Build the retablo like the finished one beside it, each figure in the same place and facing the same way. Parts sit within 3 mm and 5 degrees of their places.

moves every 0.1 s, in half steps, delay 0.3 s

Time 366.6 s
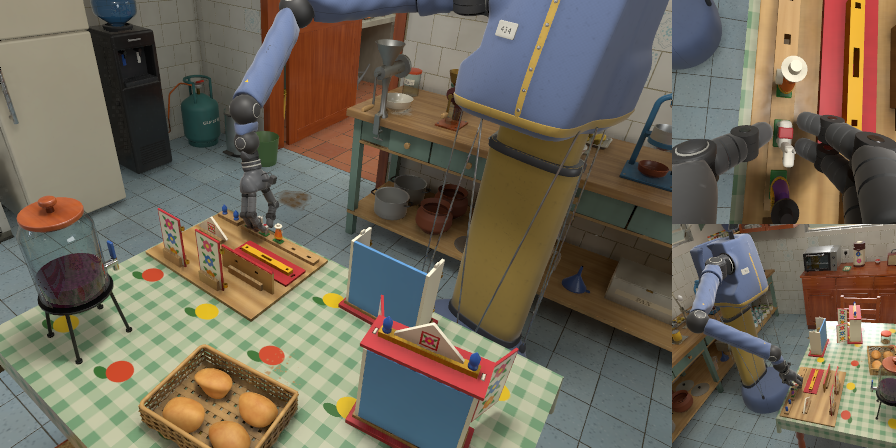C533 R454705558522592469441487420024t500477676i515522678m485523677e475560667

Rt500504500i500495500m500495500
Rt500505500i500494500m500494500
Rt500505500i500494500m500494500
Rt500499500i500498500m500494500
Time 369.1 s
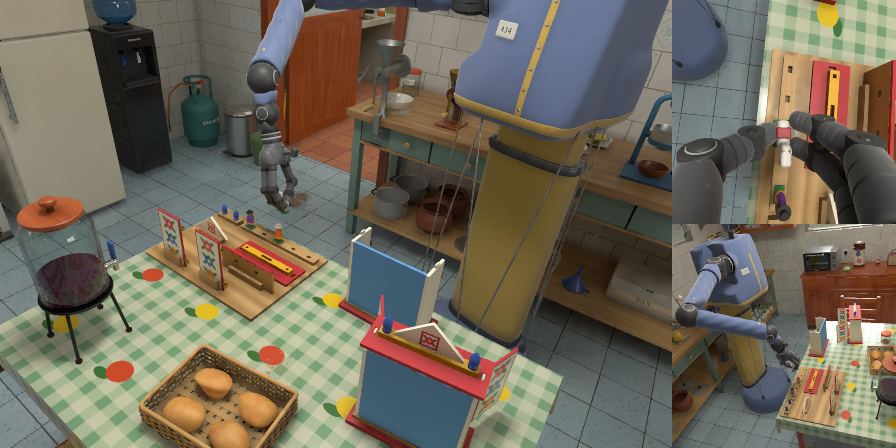C533 R473679552522592468444485418009t500483676i515514678m485515678e476550675

R630494461498492500500e491522469
R628494460498494500500e490524458
R628496460496492499500e490524452
R630496461496492501500e490526444
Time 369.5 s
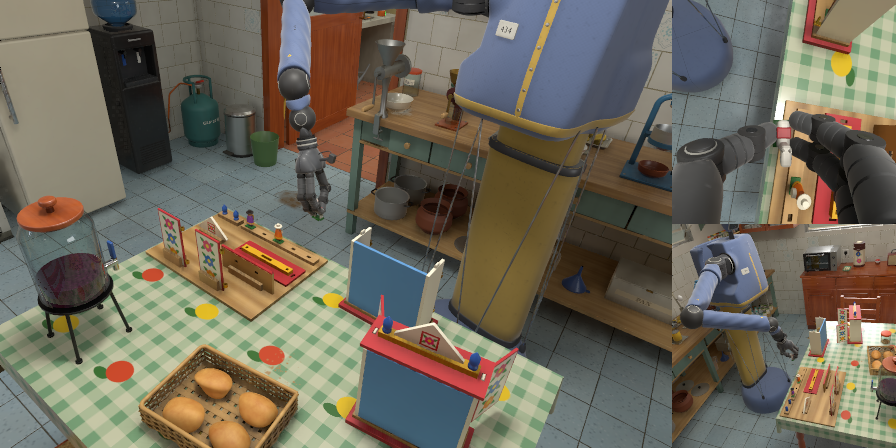C533 R504679543523592469450484415009t500483676i515514678m485515678e474554668

R628496460498492501500e490534433
R627498456498492500500e489534421
R621502448498492500500
R612508434498492500500
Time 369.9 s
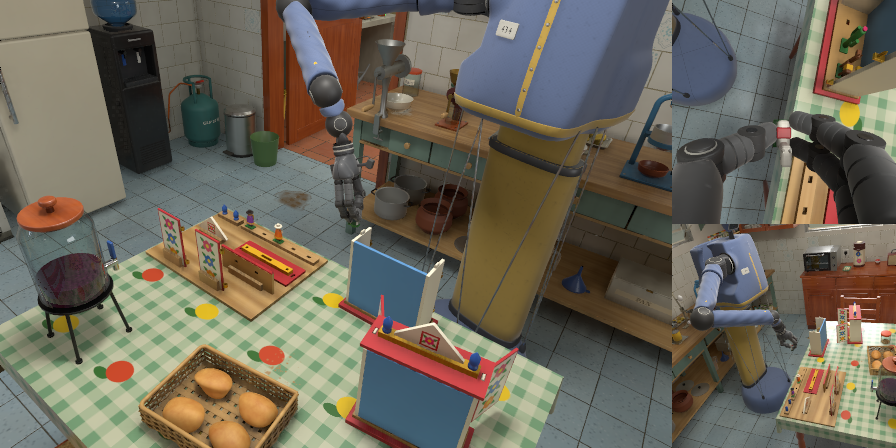C533 R527679536524592468454482413009t500483676i515514678m485515678e472558658

R599516420498492501500e502548379
R584522404496492501500e509542368
R568528394496494501500e514538372
R552534385
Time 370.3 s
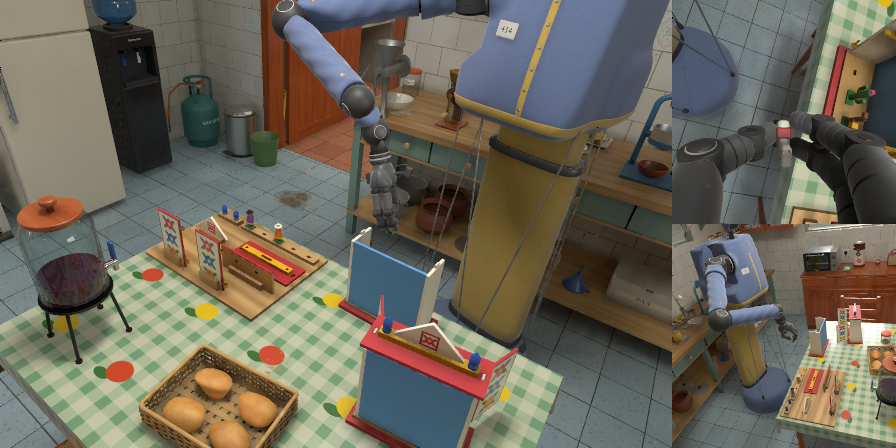C533 R555681524525591469460480411009t500483676i515514678m485515678e471570629

R534538383498504501500
R507542382498514501500
R483546388498526501500e528538431
R467544403498532501500e525532449
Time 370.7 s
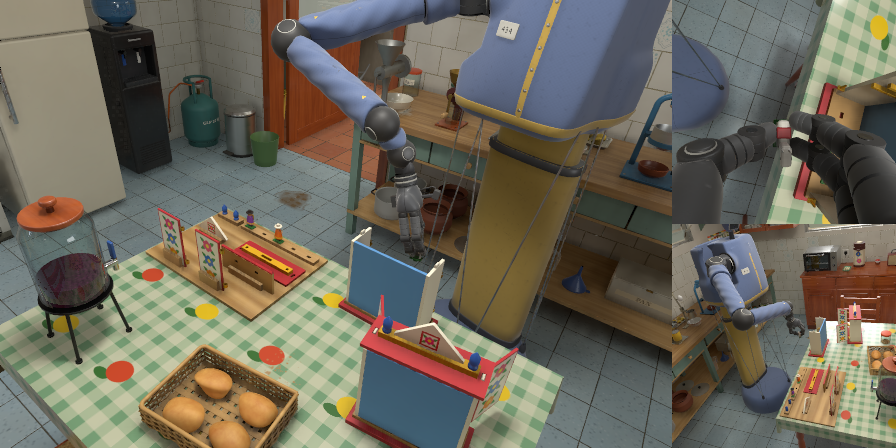C533 R568687504526591468463479410009t500483676i515514678m485515678e474576608

R463538420498532501500e521530466
R468526446498524501500
R479516468500514502500
R487506486500508502500
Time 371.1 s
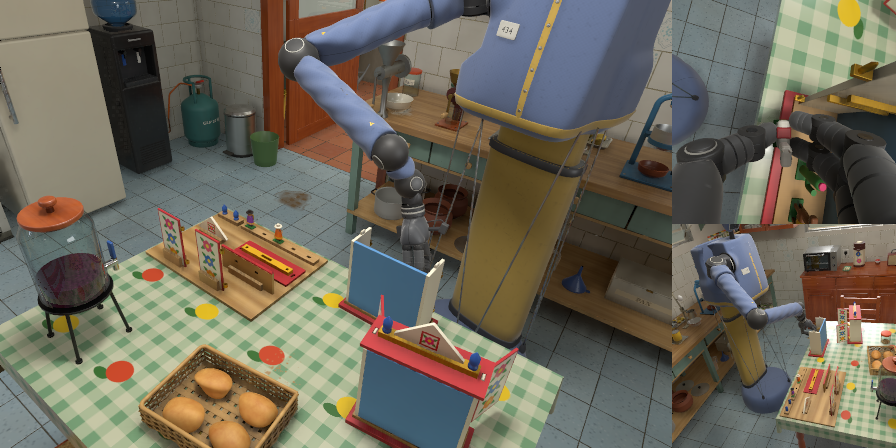C533 R567696480520591464449478416009t500483676i515514678m485515678e481584591

hold
hold
R502498500
hold
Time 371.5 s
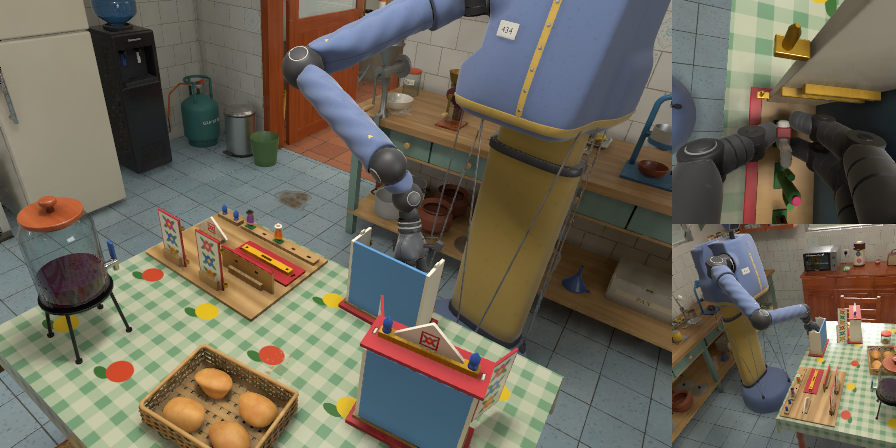C533 R562701472516591462440478423009t500483676i515514678m485515678e483588587

hold
hold
hold
R501498502
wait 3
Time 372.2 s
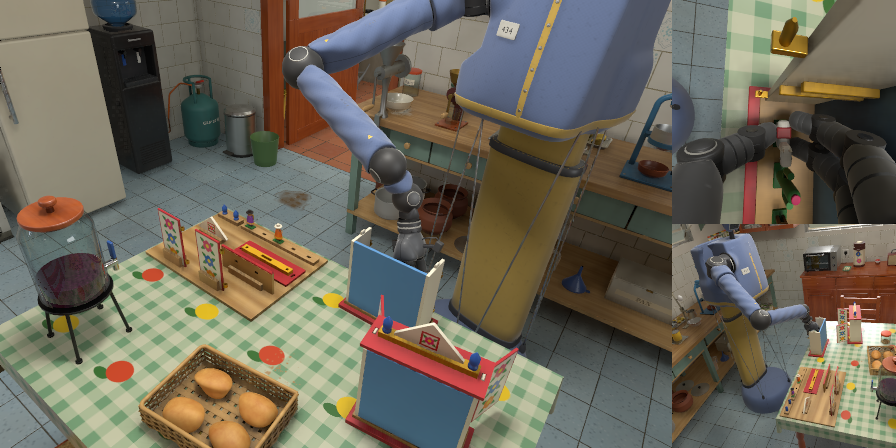C533 R562701472515591461440478423009t500483676i515514678m485515678e483588587

R503500497
R503502495500502498500
R504504493500504498500
R502506492500504498500
R502506492500504498500
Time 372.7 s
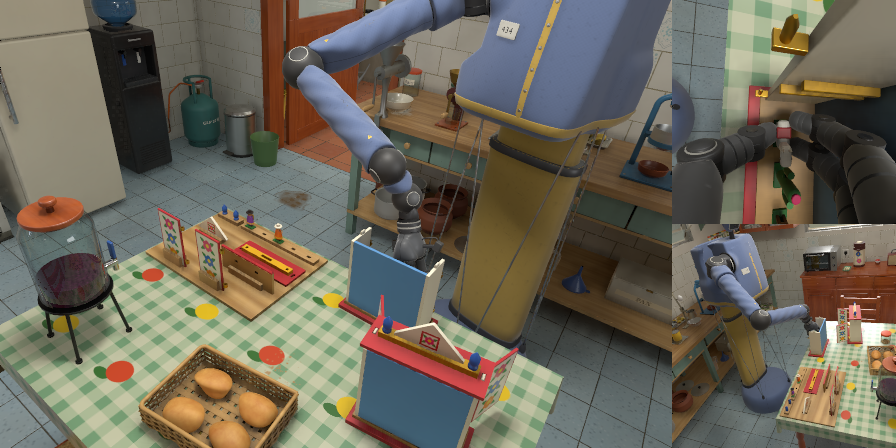C533 R562701471516591461439478424009t500483676i515514678m485515678e483588587

R501506494
R503506497
R503508497500500500500
R502508499
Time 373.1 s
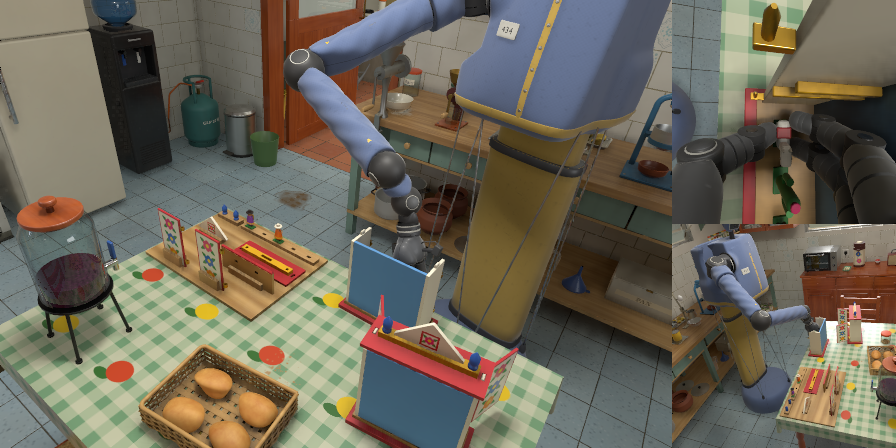C533 R562703470516591461437479425009t500483676i515514678m485515678e484590587

R500508498
hold
R502502499
hold
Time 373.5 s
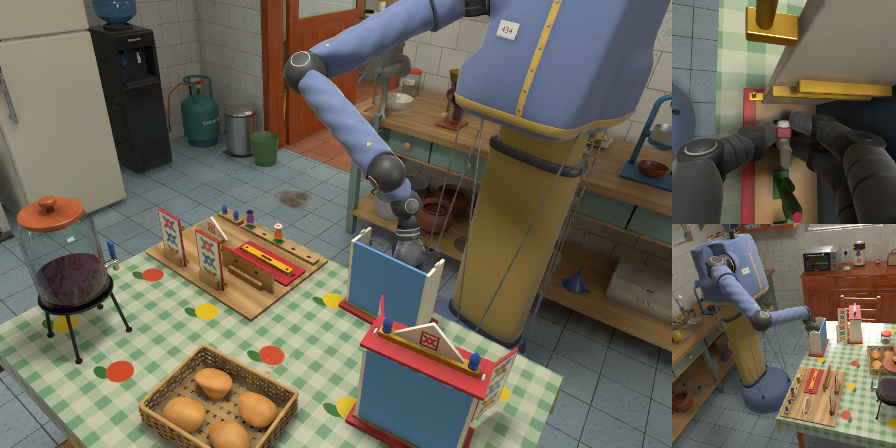C533 R562705470516591462437480425009t500483676i515514678m485515678e485591587

hold
hold
Rt500506498i500496499m500496499
Rt500499500i500499500m500499500
Rt500498500i500501500m500501500
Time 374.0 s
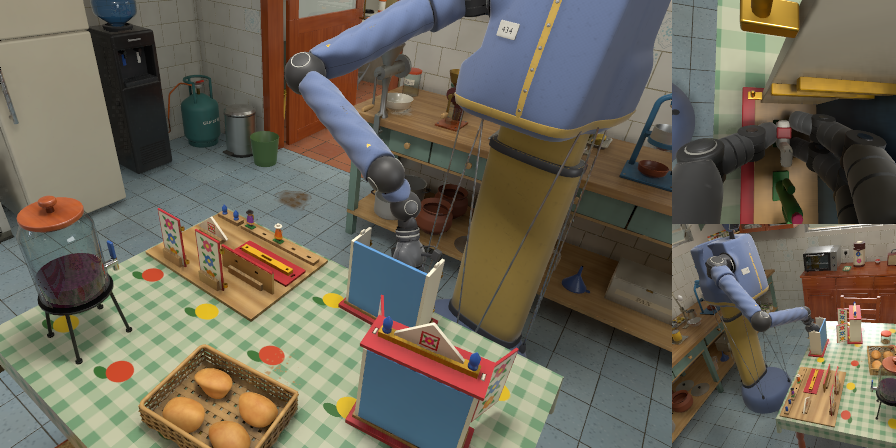C533 R562706470516591462437480425009t500483676i515514678m485515678e485591587

Rt500497500i500503500m500503500
hold
hold
R504498501500500502500t500498500i500505500m500504500
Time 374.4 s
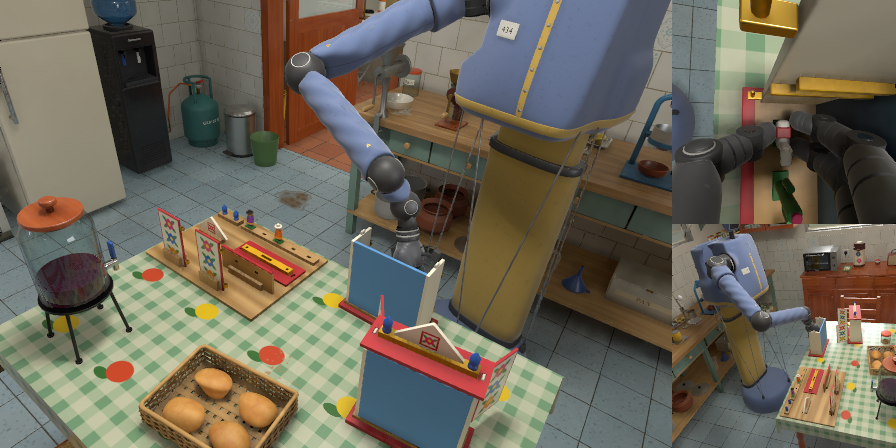C533 R562706470516591461437480425013t500481676i515516678m485516678e485591587

R504498501495500505500t500498500m500505500
R504490501492500506500t500495500i500506500m500507500e495498513
R501478502493500504500e493490511
R502460500495500505500m500503500e490482508
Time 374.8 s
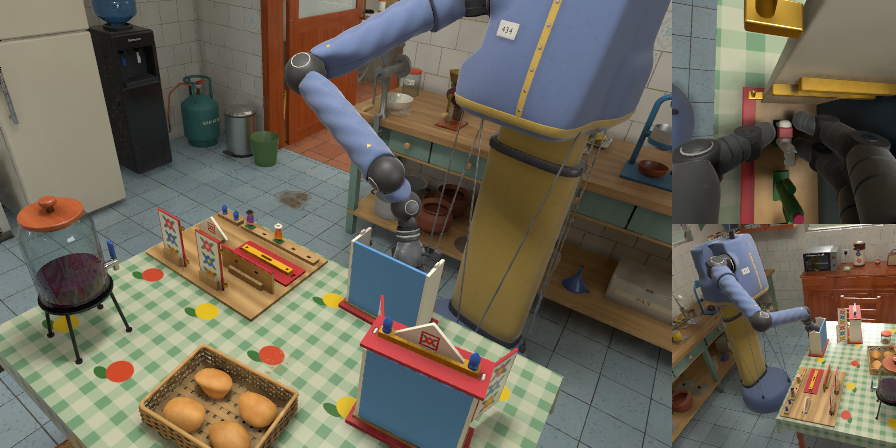C533 R562706470515591461437479425018t500479676i515519678m485519678e485592587

R504444501495500505500e487476509
R511440515495496503500e483472516
R523450539498490501500e480474528
R536462569500482502500e478478544
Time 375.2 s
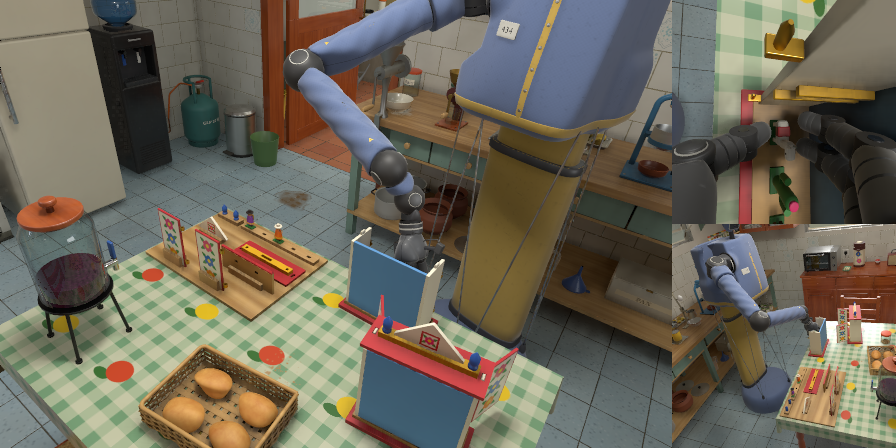C533 R562700470512589456438472427027t500475676i515524678m485524678e484590589

R540464595500478502500e478478562
R531460611500480498500t500501500i500498500m500499500e475472580
R510452616503490497500t500505499i500495499m500496499e471464596
R489448615505496497500t500501499i500498499m500498499e470456608
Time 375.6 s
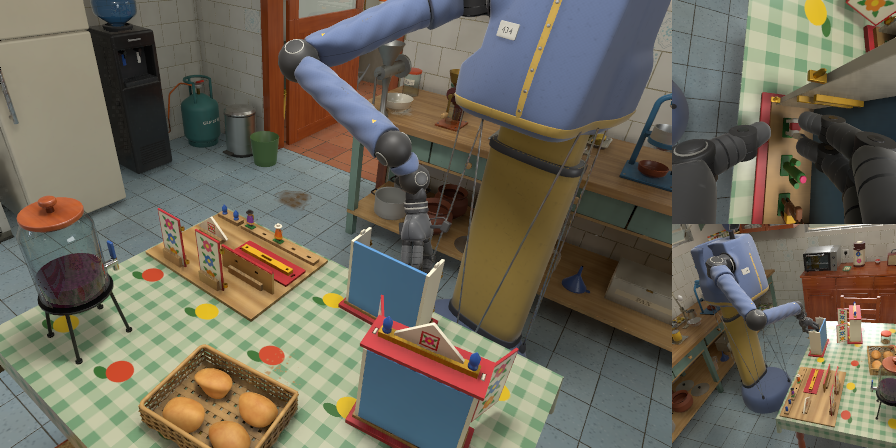C533 R567689483515588456447470421027t500474676i515524679m485525678e479583597

R474446611505500497500t500505498i500495498m500495498e475448615
R452450597505502497500t500501500i500499500m500499500e480442621
R424460580507502496500t500505499i500496499m500497499e485440624
R399474549507502496500t500508498i500494498m500495499e491444607
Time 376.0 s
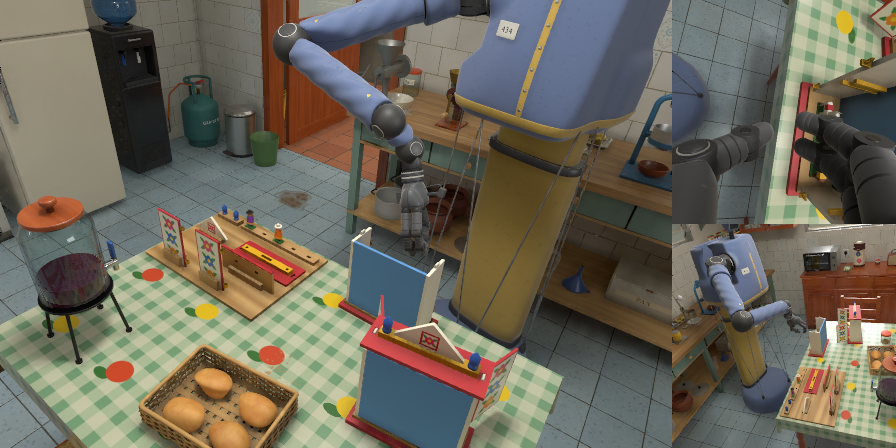C533 R565679508519589458450471418022t500477675i515521677m485522677e473575619

R380490519505504497500t500497501i500502501m500502501e497454584
R373502495505504497500t500496502m500502501e498464557
R372508484505502497500e499472537
R371508481504502499500e499476520
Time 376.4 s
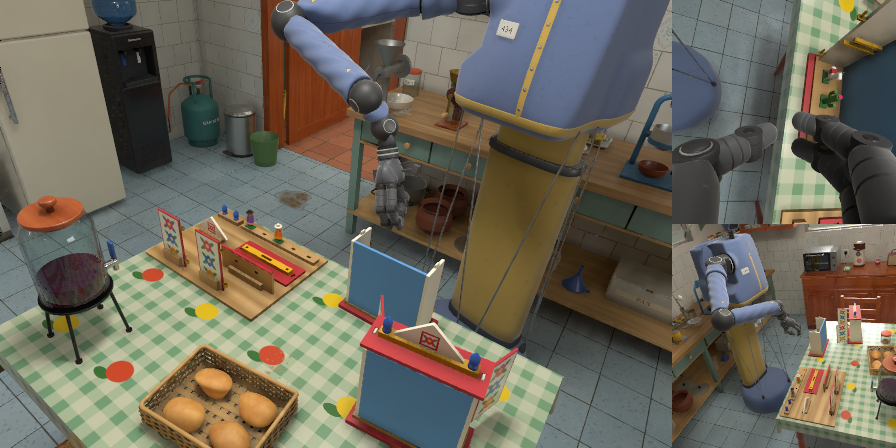C533 R545673519520590460448475418012t500483674i515516676m485518676e470564640

R373510482504502499500e498482516
R374510482502504499500e499486506
R372508484502504499500e498488500
R374508484504502499500e497490489
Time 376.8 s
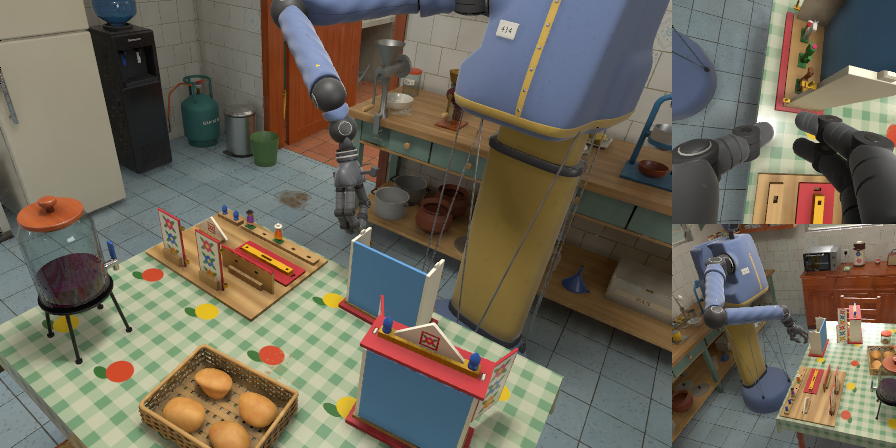C533 R517676515522590463446480418021t500477677i515521678m485521677e470558645

R373510482504502499500e496492476
R375510480504504501500e495494470
R373508482504504501500e495496464
R374508484504502501500e495496455
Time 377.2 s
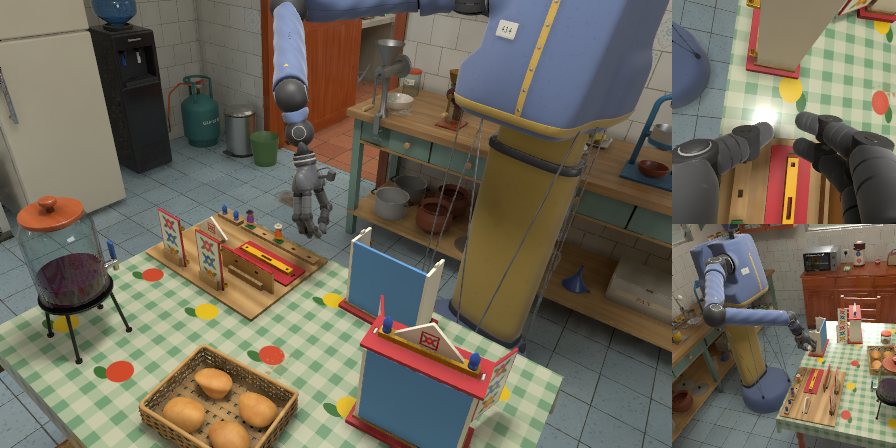C533 R490678511523591465444483419021t500477677i515521678m485521677e469556642

R374508484504502499500e497498448
R389516484e498506442
R410530487502504500500e500516444
R442536491
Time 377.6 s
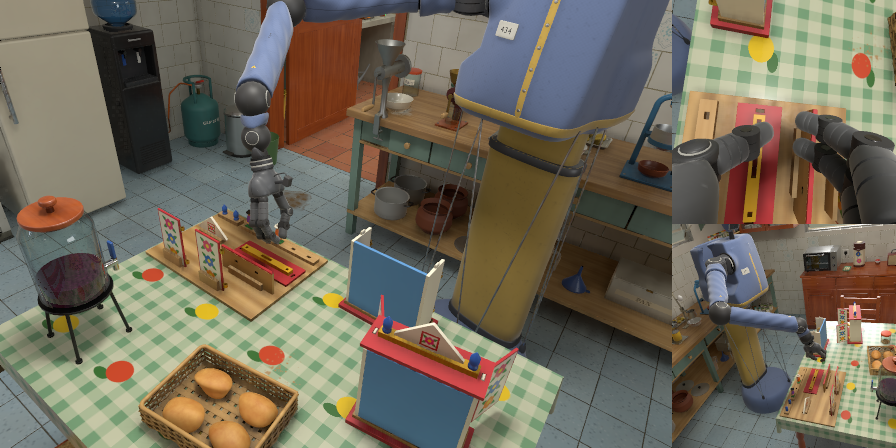C533 R463680507524591467442486420021t500477677i515521678m485521677e468555633

R474532496501502502500
R496522499
R504510501
hold
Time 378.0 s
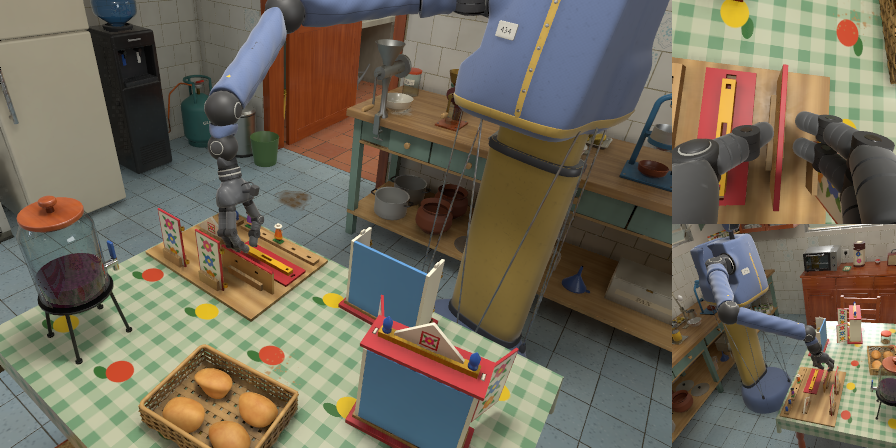C533 R448687505524591467441487420021t500477677i515521678m485521677e468558624

hold
hold
hold
hold
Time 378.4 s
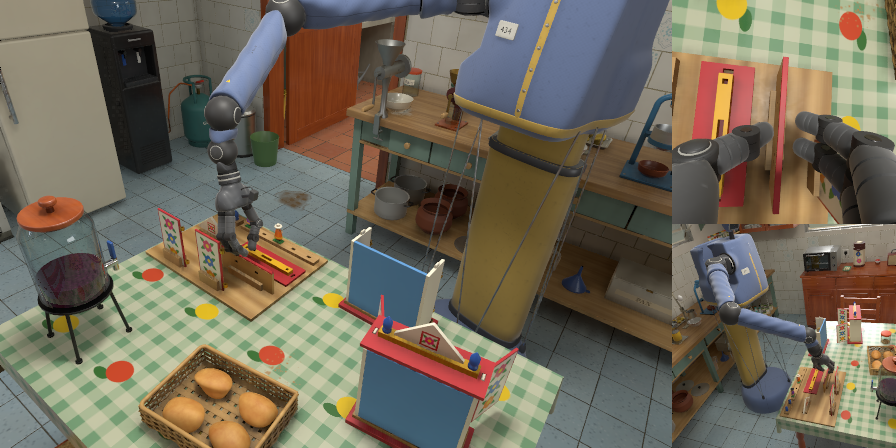C533 R449689505524592467441487420021t500477677i515521678m485521677e468559624

R504496499
R504494499
hold
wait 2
R502510499
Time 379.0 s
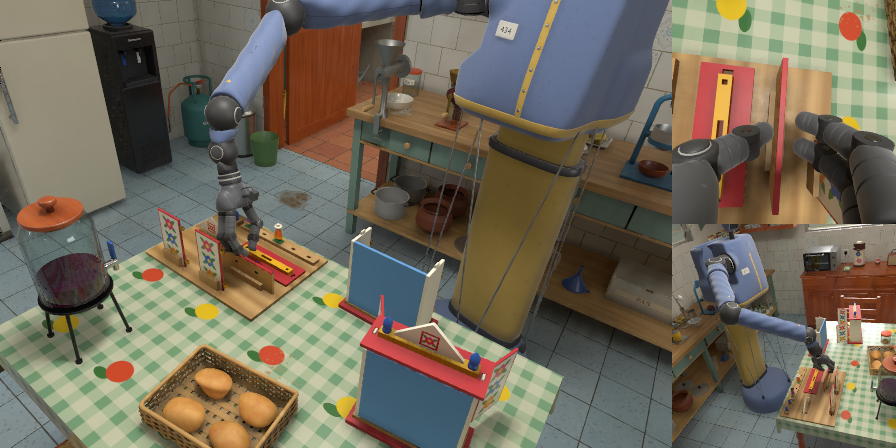C533 R449689505523592467441487421021t500477677i515521678m485521677e468559624

R502522499
R504536499
R502542500t500503500i500497500m500497501
R502538500t500505498i500496498m500497499
R502524500t500503500i500497500m500498500
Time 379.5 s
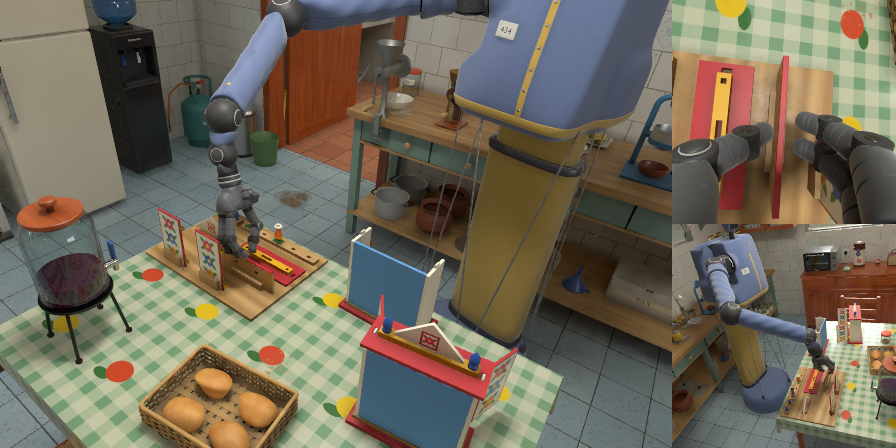C533 R449692505524592467441487420021t500477677i515521678m485521677e469561623

R504510501t500506498i500495499m500496499
Rt500512496i500490497m500491497
Rt500502500i500499500m500499500
Rt500496502i500502501m500499501
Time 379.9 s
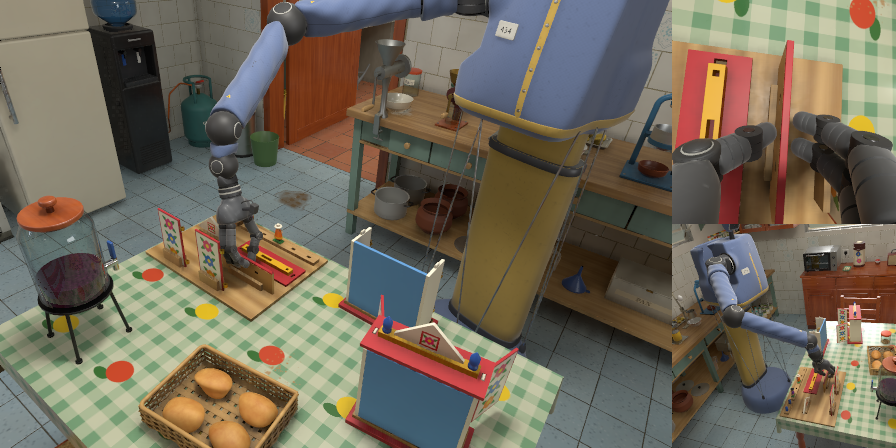C533 R449700505524591467441487420015t500481676i515518677m485518677e470565621

Rt500499501i500500501m500502501
Rt500510496i500491497m500493498
Rt500520491i500484494m500486494
Rt500520490i500483493m500484494
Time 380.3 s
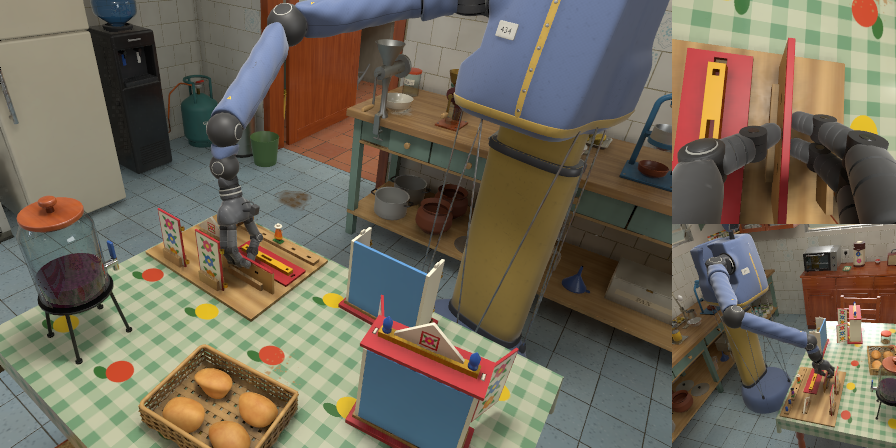C533 R449700505523592467441487421010t500483676i515516678m485515677e470565621

Rt500519491i500483493
hold
hold
R502486500e498492491
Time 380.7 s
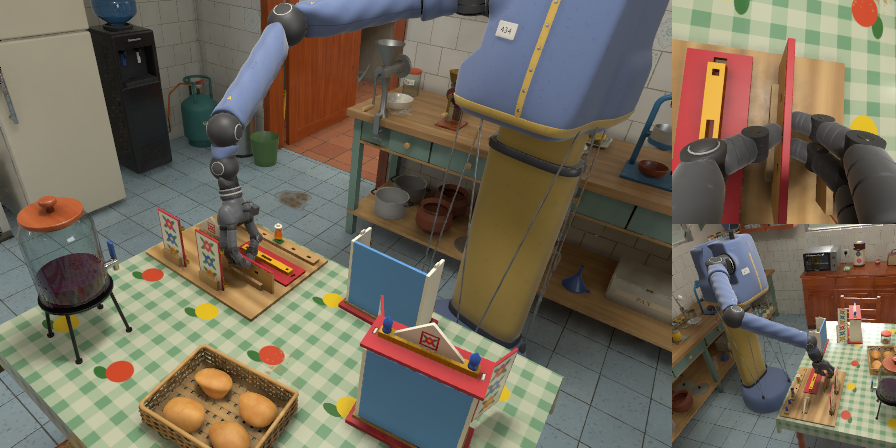C533 R449700505524592467441487421002t500488674i515513677m485512676e470565621

R502476500
R502466499
R504462499
R502446500
R509436504
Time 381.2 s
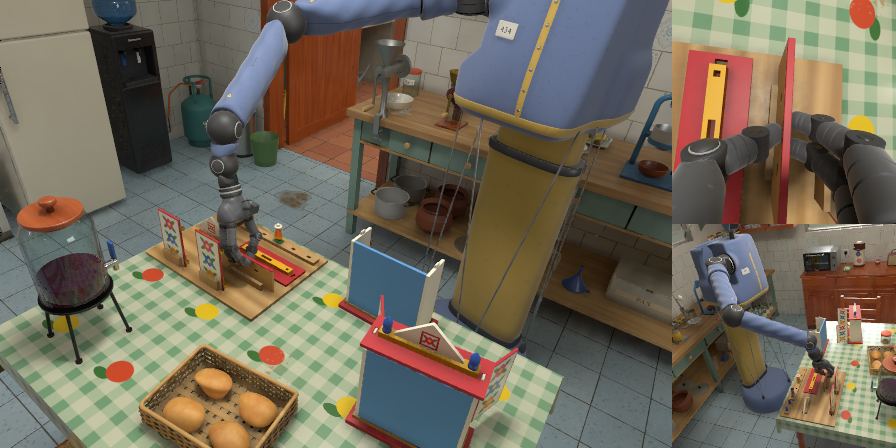C533 R449698505523592467441487421002t500488675i515513677m485512676e469563621

R540440514492498508500e497474561
R578450526481498516500e503488608
R606470539474500522500e516506640
R623488546469500525500e526524641
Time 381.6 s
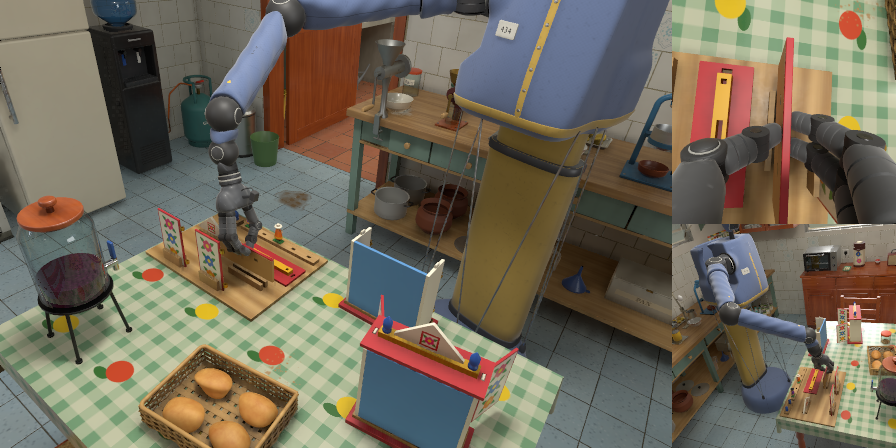C533 R450686505523592467441486421002t500488675i515513677m485512677e468557630

R628500547466498527500e535532639
R626502547466498527500e541538624
R626504547466498527500e545542615
R624504546468498527500e548546603
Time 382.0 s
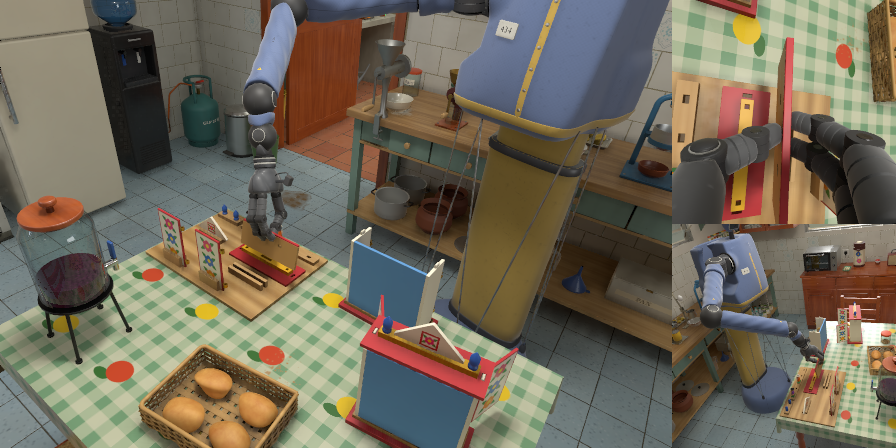C533 R468681512509587453445465424002t500488675i515513677m485512677e471558652

R621504545469498525500e548548589
R615504544469500523500e548554572
R606506537471500524500e545562557
R601506532472500522500e543570540
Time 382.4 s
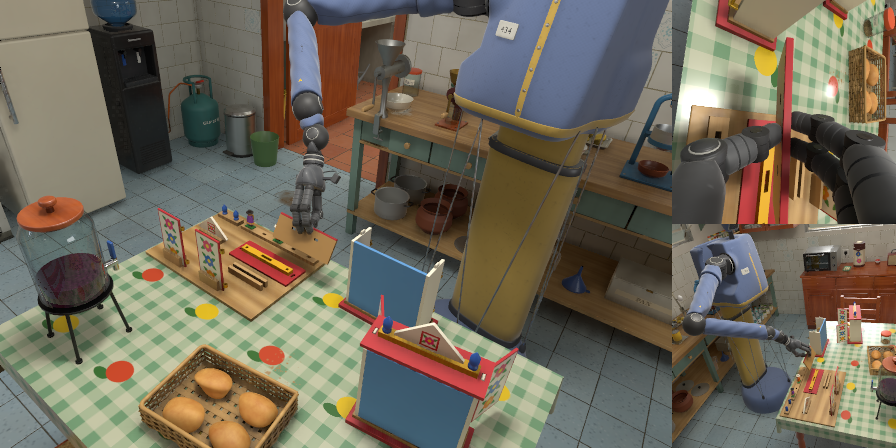C533 R496682523493573432458436436002t500488675i515513677m485512677e481568679

R596506527472498522500e542578521
R595508514471498524500e541592502
R598510504469500523500e545608487
R602512489467500523500e551624470
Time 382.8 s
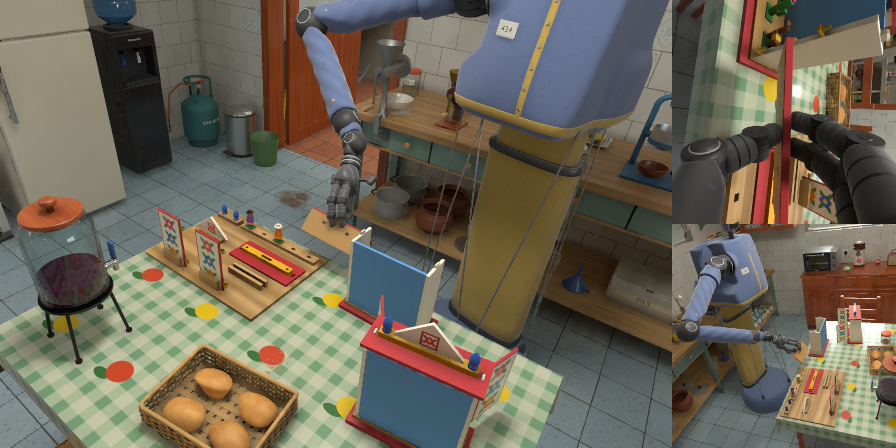C533 R515683530484558420468421448002t500488675i515513677m485512677e487577686

R610514472464500526500e560640451
R613516454462500527500e569650433
R612516440461500525500m500485493e574646420
R605516428461498523500e579636411
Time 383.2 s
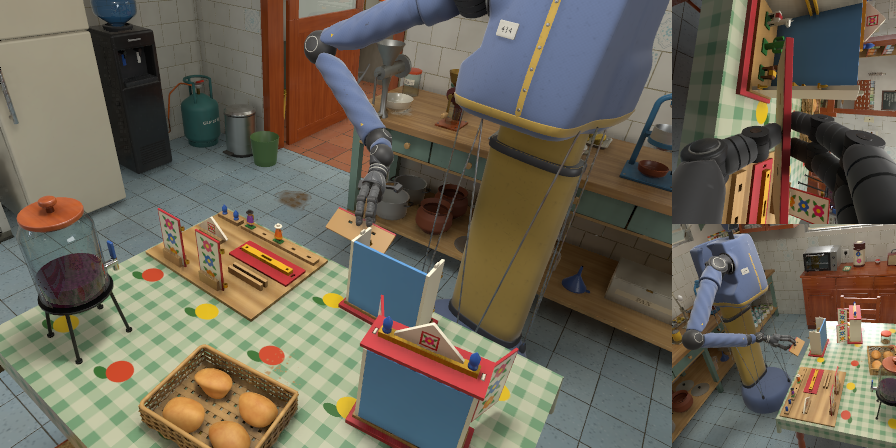C533 R537684530477534409483406469002t500488675i515513677m485512677e499605681

R599516418463498524500e580624403
R573516417468500519500e569598406
R531516419479500511500
R497516431488500507500
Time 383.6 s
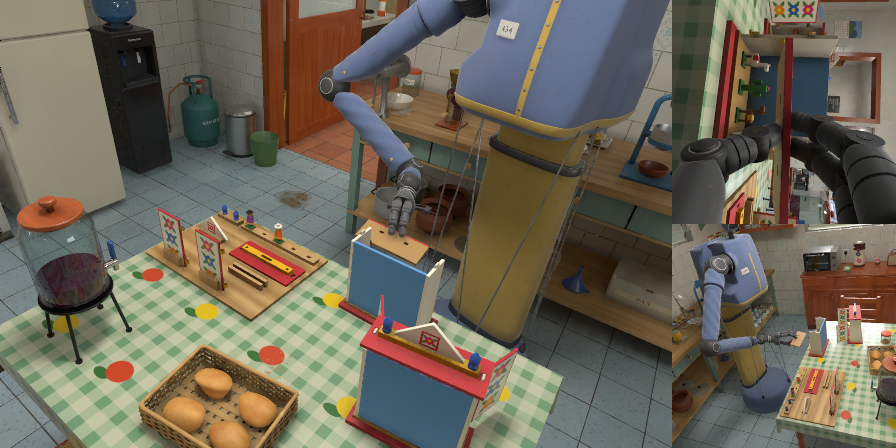C533 R557686519475507403498400493002t500488675i515513677m485512676e510627668

R483510454
R487504476
R494500490
hold
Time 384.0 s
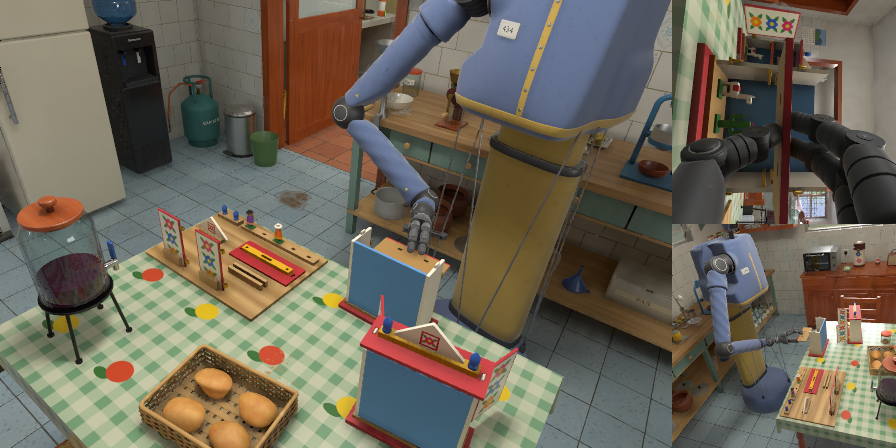C533 R565689501476487404508401511002t500488675i515513677m485512676e522643650

hold
R503500497
R502502492498502500500
R501502488
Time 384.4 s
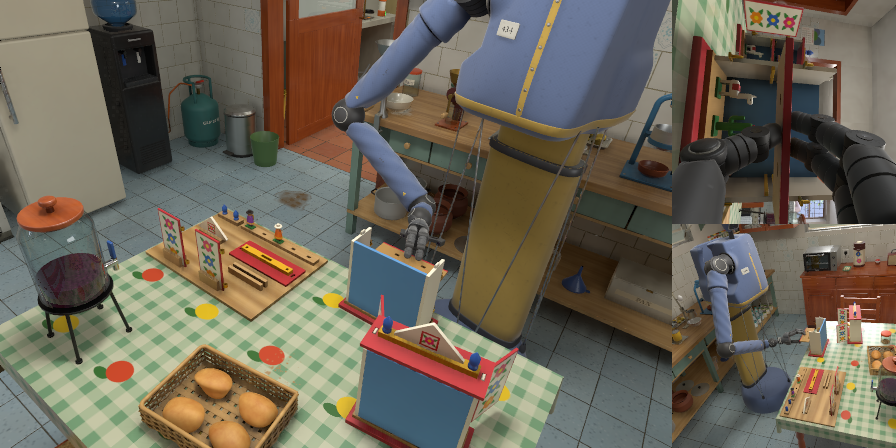C533 R563690499476488404507401511002t500488675i515513677m485512676e521643649

R501502488498502500500
R497502489e497502487
R495500488
R493498488
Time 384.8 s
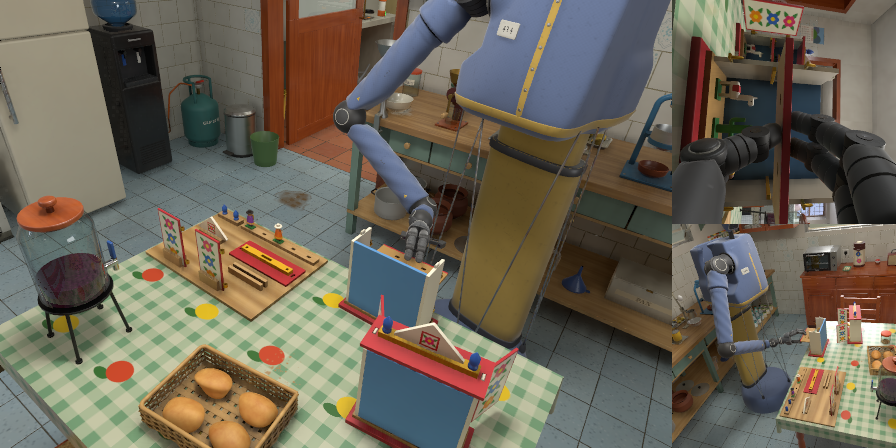C533 R563690497475487404507401512002t500488675i515513677m485512676e523644648

R495500488
R493500486
R490498483
R483498477
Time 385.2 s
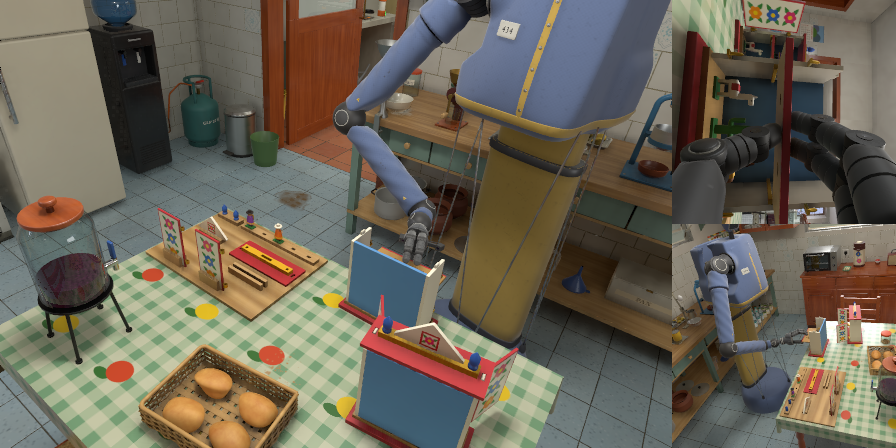C533 R561691495474487404507401512002t500488675i515513677m485512676e522645645

R479498470
R479498468e489494479
R479498468e487494476
R481498470
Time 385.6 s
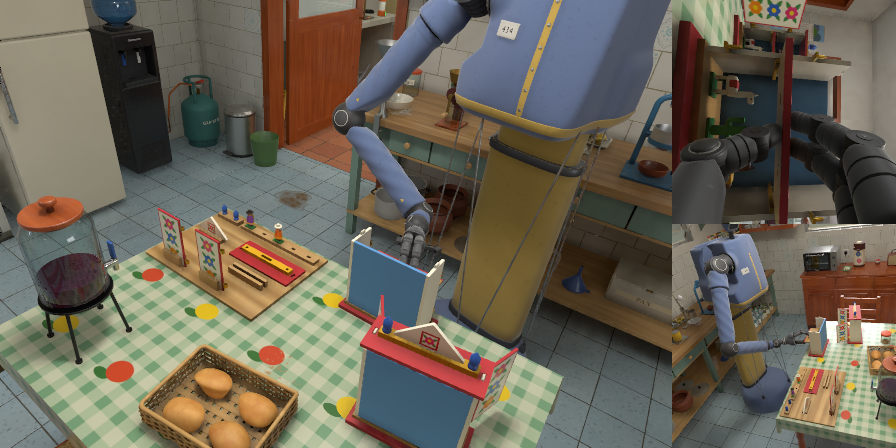C533 R558691491474486404507401512002t500488675i515513677m485512676e522645644

R484498473
R487498480
R489498485
R496498491
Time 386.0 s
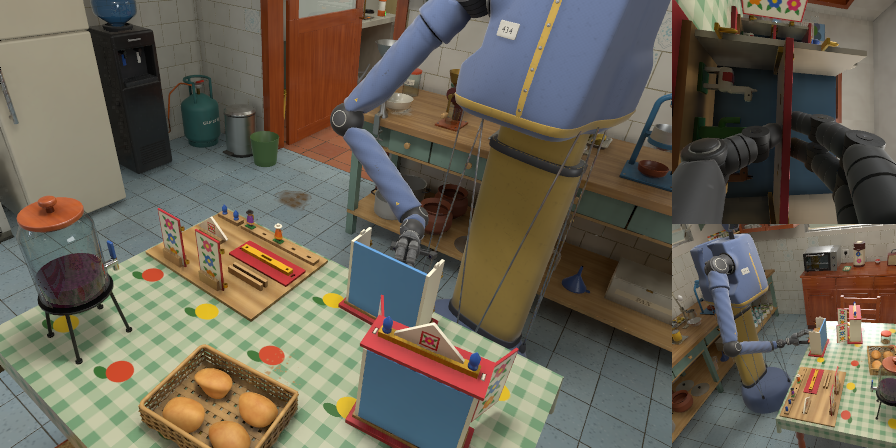C533 R554691484474486404507401512002t500488675i515513677m485512676e520644639

hold
hold
hold
Rt500509496i500492497m500492497
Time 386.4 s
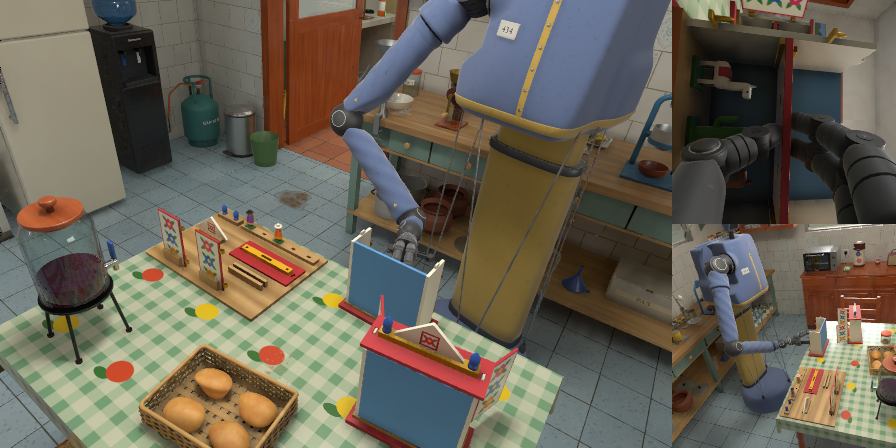C533 R552691482474487404507401512002t500488675i515513677m485512676e520644637

Rt500501500i500499500m500499500
Rt500499500i500501500m500501500
Rt500497500i500503500m500503500
Rt500497499i500503499m500503499
hold
Rt500498500i500502500
Rt500497501i500502501m500502501
R505498505t500496502i500502501m500503502
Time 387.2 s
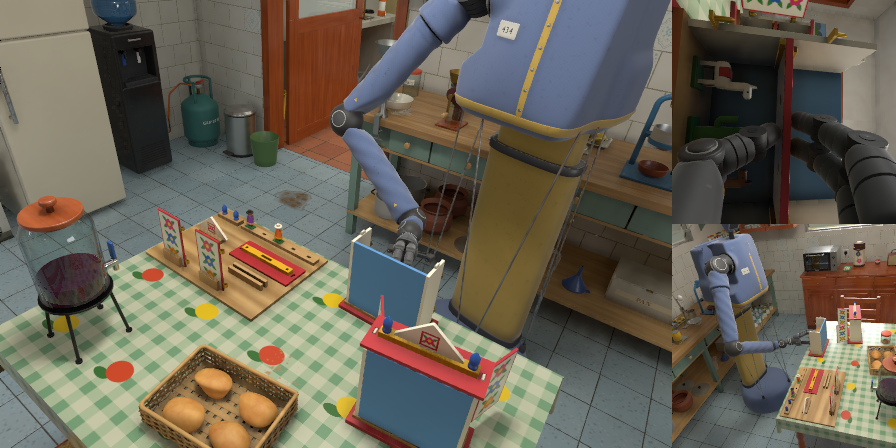C533 R552691482474487404507401512009t500484675i515516677m485515677e520644637

R511498515i500502501
R517496529m500502501e499496518
R523496541e499496527
R520492559502500500500t500499500i500501500m500501500e495490542
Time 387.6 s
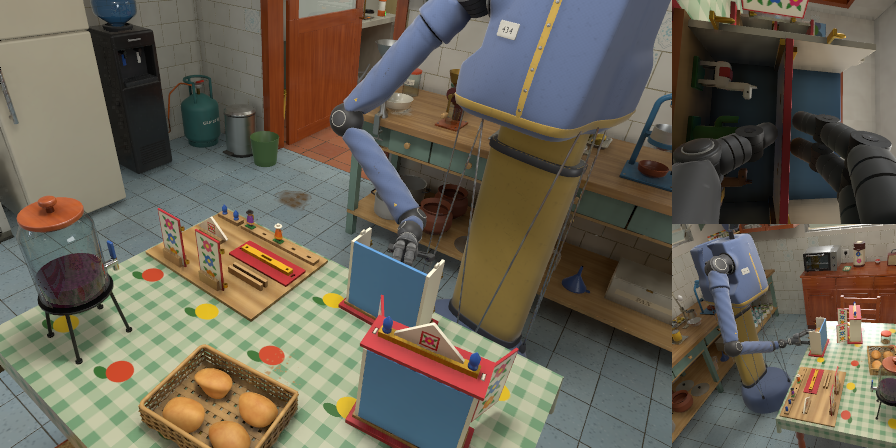C533 R553691483474487404507401512015t500480676i515518678m485518678e520644638

R515484578504502499500e488480563
R490478588516504494500t500491500i500508500m500508500e469454583
R451480589533508486500t500489500i500511500m500511500e444424597
R420482587546512481500e429396602
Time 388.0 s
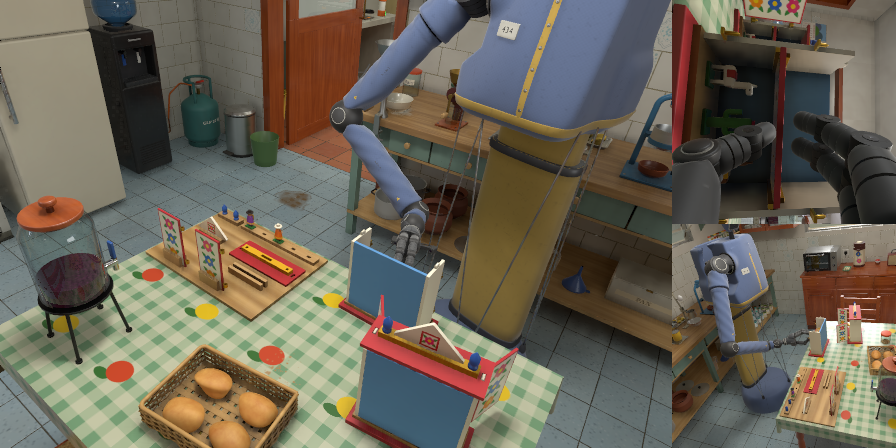C533 R556690493474488404507401510017t500480676i515519678m485519678e519643644

R408484584551512480500e426382597
R408482578551512480500t500498500e430374587
R407482575551512478500e431364577
R413482565545512478500e438366565
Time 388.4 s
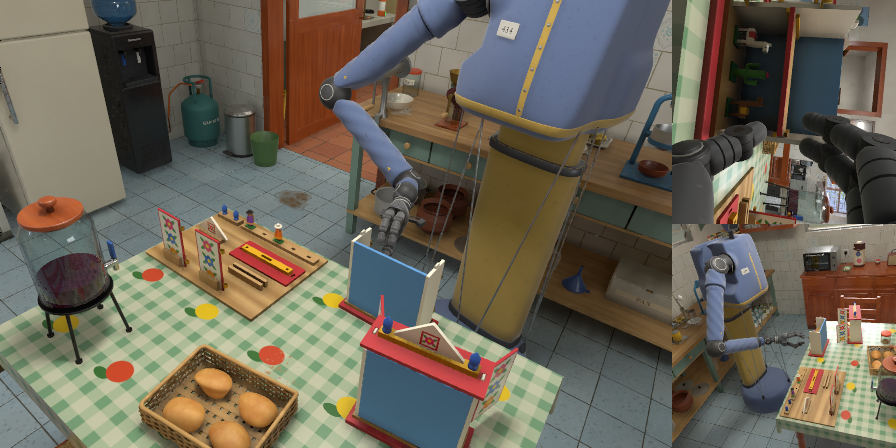C533 R543687512468516407496401484037t500469676i515529678m485529678e509628662

R426486549537510483500e449380547
R434486539533508484500
R440488532529506485500
R441490528527506484500
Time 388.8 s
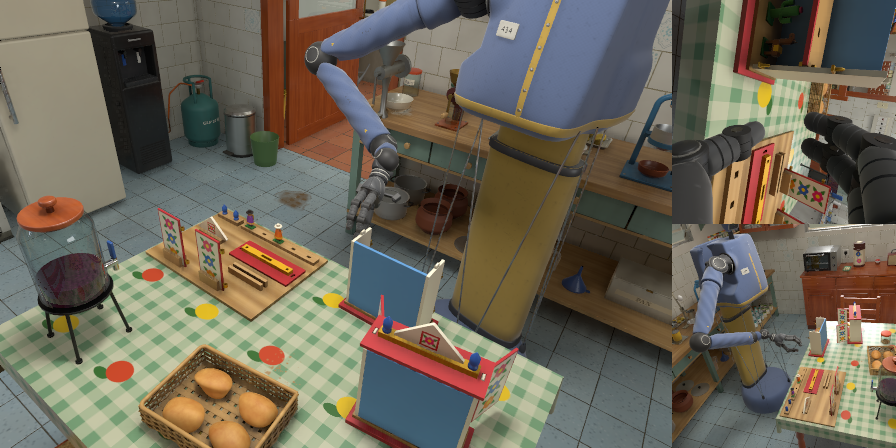C533 R523686527465551421480414454040t500468676i515530678m485530678e495603678

R442492524527506484500
R443492523525506484500
R443494521525506484500e471436484
R437494519527506484500e468442473
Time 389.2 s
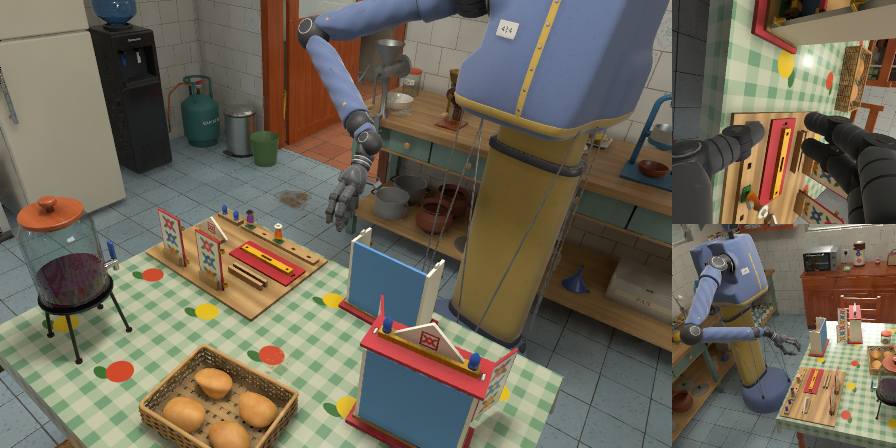C533 R510684534467569435469428439040t500468676i515530678m485530678e488583684

R431494520529506483500e467448461
R431494520530506481500e468454455
R418494522535508478500e466458446
R400494528540512473500e463456427
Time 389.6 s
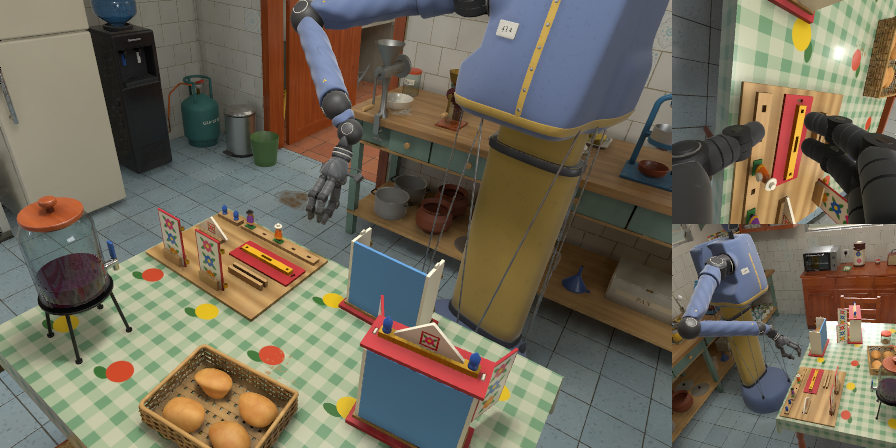C533 R497683539472582450459443429040t500468676i515530678m485530678e482570682

R398500530542512472500
R412514523537510476500
R443528514527508484500
R474530506515504491500
